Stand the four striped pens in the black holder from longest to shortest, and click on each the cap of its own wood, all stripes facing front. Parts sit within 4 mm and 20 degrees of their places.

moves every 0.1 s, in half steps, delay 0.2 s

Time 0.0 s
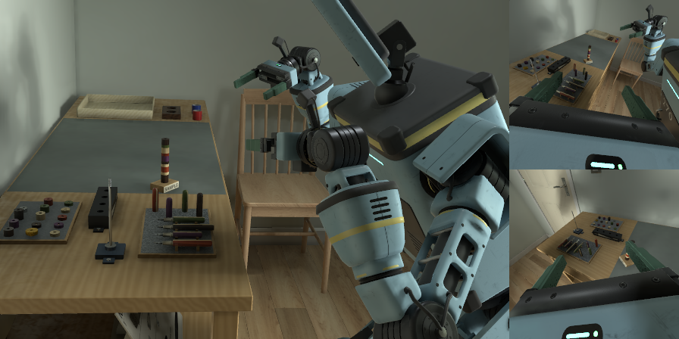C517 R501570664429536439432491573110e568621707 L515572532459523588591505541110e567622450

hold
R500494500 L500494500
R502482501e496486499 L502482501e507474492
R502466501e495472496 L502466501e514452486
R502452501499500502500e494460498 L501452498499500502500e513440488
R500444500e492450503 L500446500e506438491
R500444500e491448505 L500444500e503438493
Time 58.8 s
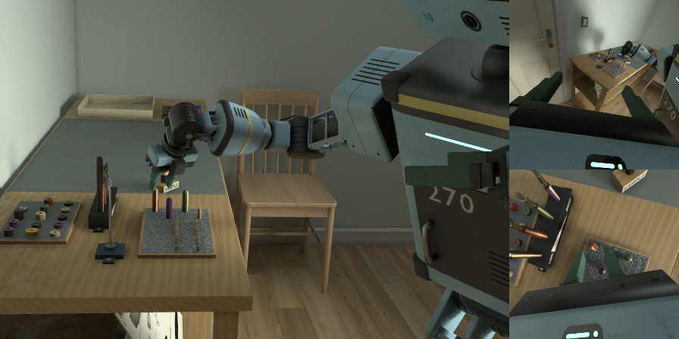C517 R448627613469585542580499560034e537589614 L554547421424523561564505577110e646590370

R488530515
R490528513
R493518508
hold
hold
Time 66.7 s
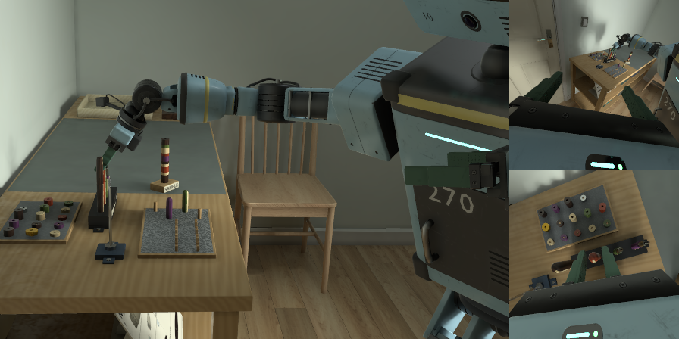C517 R412615607448585498496500600029e518567610 L554547421424523561564505577110e646590370

hold
hold
hold
R513478501
R532460502500502500506
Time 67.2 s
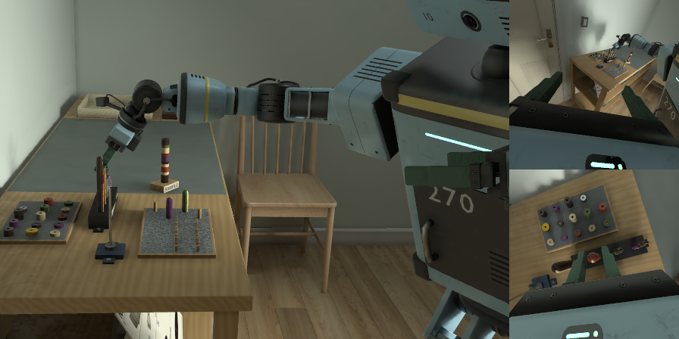C517 R413614607448585498496500600029e518567610 L554547421424523561564505577110e646590370

R554466504500514500500
R572484507502526501500
R578502509502532501500
R576516508500536500500
R574522508500538500500
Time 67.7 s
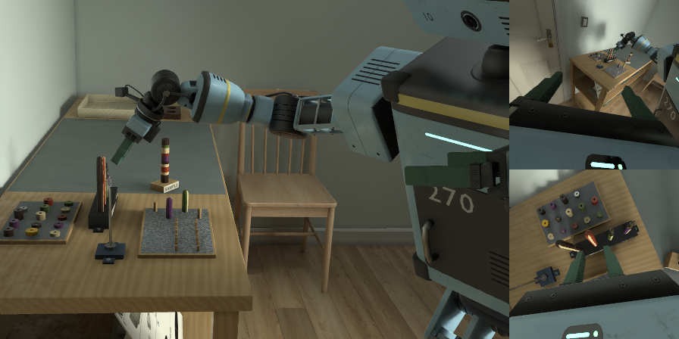C517 R427608608448585507512499599035e530579615 L554547421424523561564505577110e646591370

R575522506501536503500
R575522506501536503500e554528510
R577522507500536500500e551526507
R576522508500536500500e548526504
R574522508500536500500e547526501
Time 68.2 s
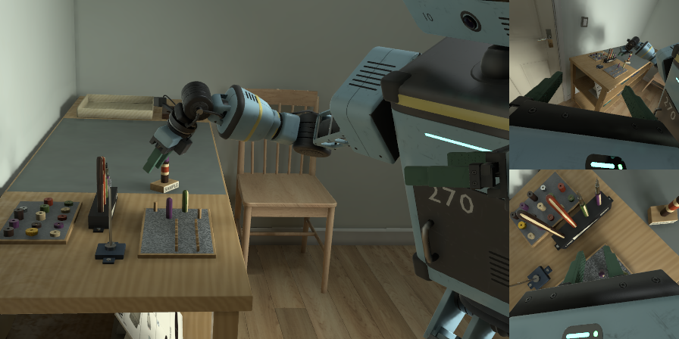C517 R450614610452584527548499588035e545589617 L554547421424523561564505577110e645591370

R574524508500534500500
R571528506500534500500
R552538510500526500500
R531544510500518500500
R512532507
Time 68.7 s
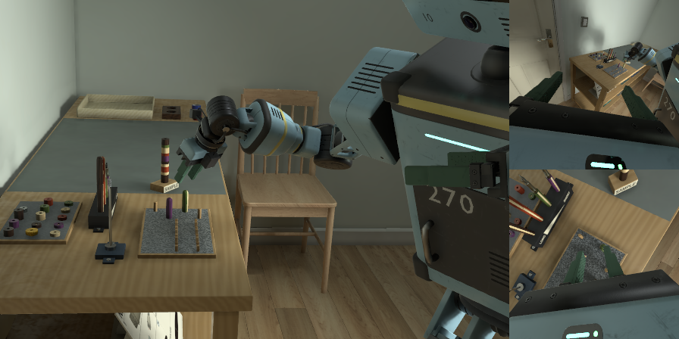C517 R466621612460583539570499572035e557596616 L554547421424523561564505577110e645591370

R501514503
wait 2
R500500500
hold
R499502502
R494516509
R487528516501502498500
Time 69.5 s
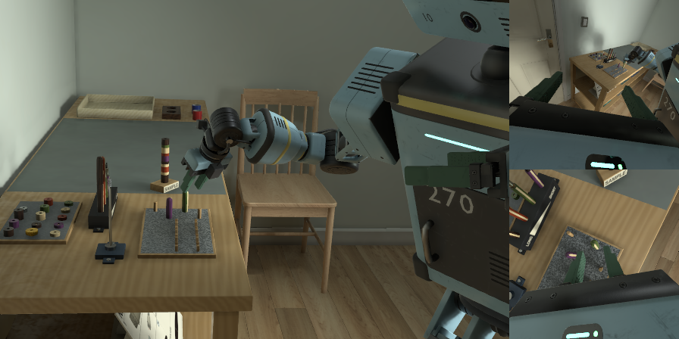C517 R468625613462583541572499569035e559597616 L554547421424523561564505577110e645591370

R485532518
R483530515
R485530516
R488528515
R493516508
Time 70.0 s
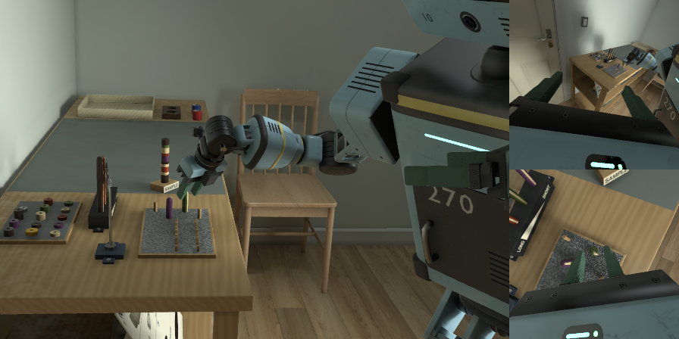C517 R464633617463583541573498568035e558598615 L554547421424523561564505577110e645591370

R497506501
hold
R500500500500500500466
hold
hold
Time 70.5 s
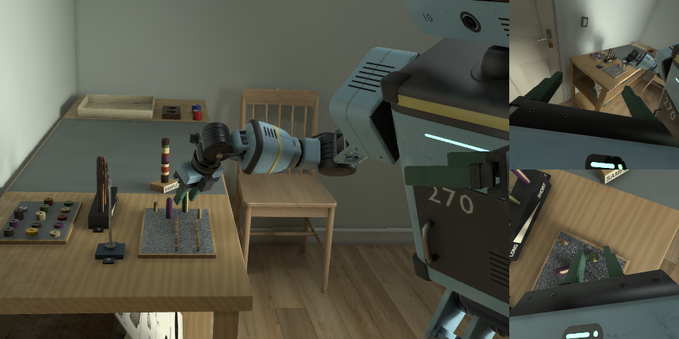C517 R463636619463583541573498569033e558599615 L554547421424523561564505577110e645591370

hold
hold
hold
R500476500
R498450499
R492438499500496500500
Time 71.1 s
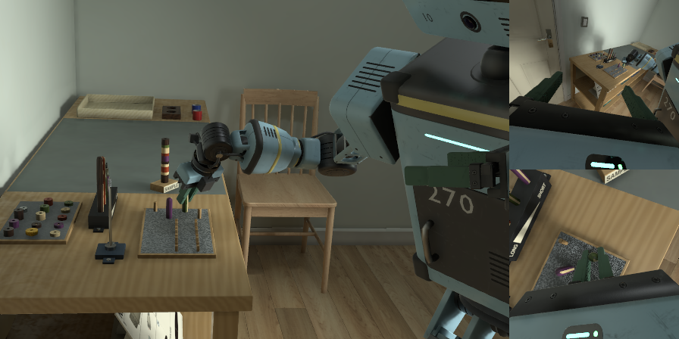C517 R463635619463583541573498569014e557598615 L554547421424523561564505577110e645591370

R480440501500492500500
R454446501500480500500
R426450501500470500500
R410452499500464500500
R406454500500462500500
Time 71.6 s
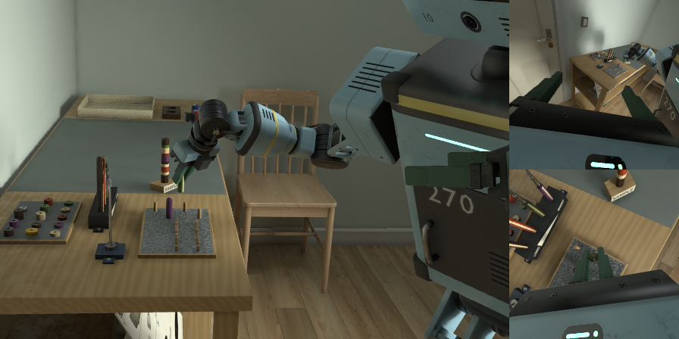C517 R456620619459583537565499576014e549592617 L554547421424523561564505577110e645591370

R406452500501460503500
R408454498501462503500
R412460500499464502500
R418470500500468500500
R432488503500478500500
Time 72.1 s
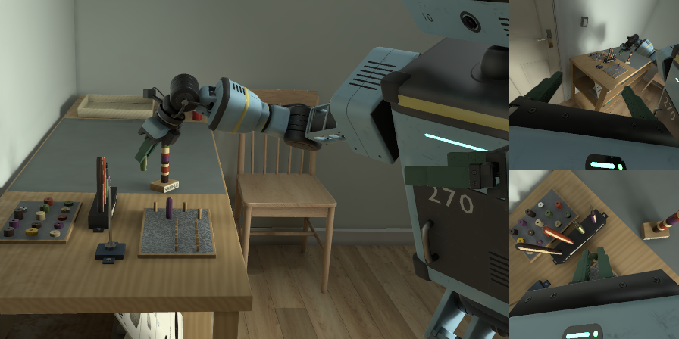C517 R431608619449584520535499594014e531579616 L554547421424523561564505577110e645591370

R447502505499490502500
R470508505
R488506504
hold
hold
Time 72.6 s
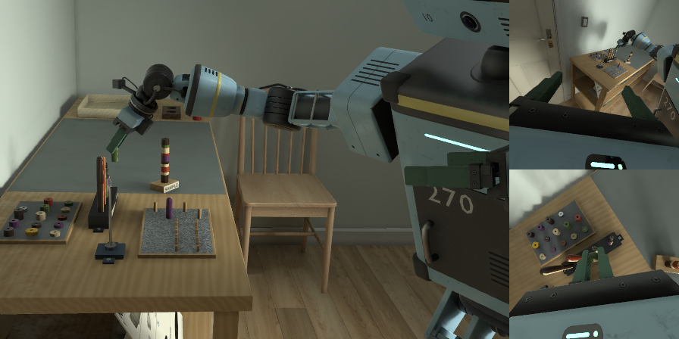C517 R417606620446583513522499598014e522571613 L554547421424523561564505577110e645591370

hold
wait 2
R489502500
R478502500
R473502498500498500500
R474504501
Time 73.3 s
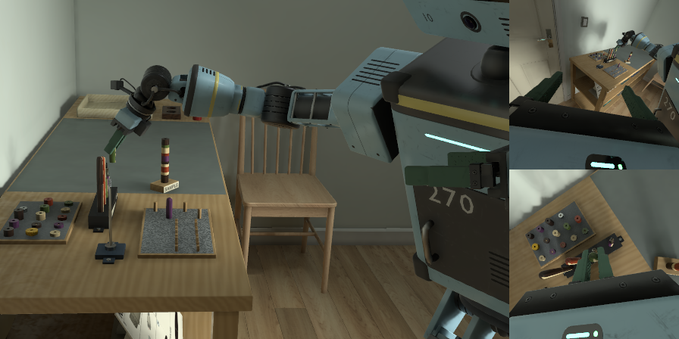C517 R414606620446583513522499598014e520569612 L554547421424523561564505577110e645591370

R484508502
R496514500
R500522500
R500526500
R500526500
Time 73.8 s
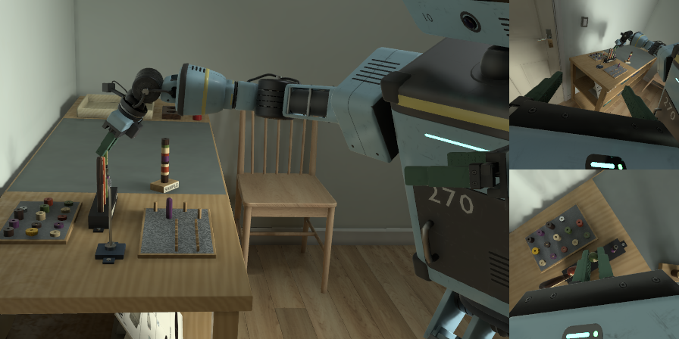C517 R411609620446583512521499598014e517565610 L554547421424523561564505577110e645591370

R500524500
R500516500
hold
hold
hold
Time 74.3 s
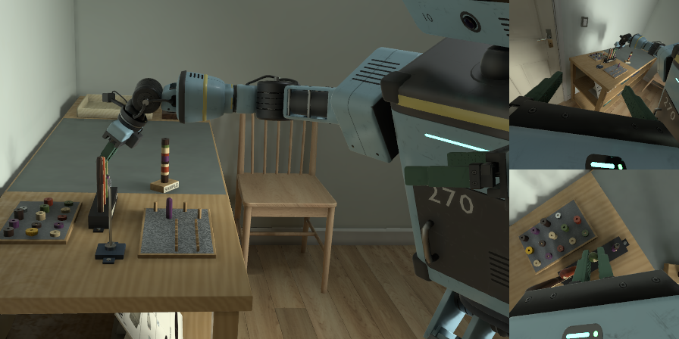C517 R411614620446583512521499598014e517566610 L554547421424523561564505577110e645591370

R500512500
R500524500
R500528500
R500524500
R504530501
R501534503
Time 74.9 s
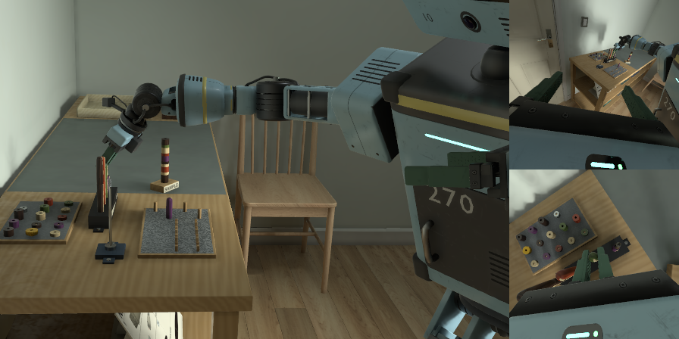C517 R411617620445583512521499598014e517566610 L554547421424523561564505577110e645591370

R501534503
hold
hold
R506518502
R506506502498502495514
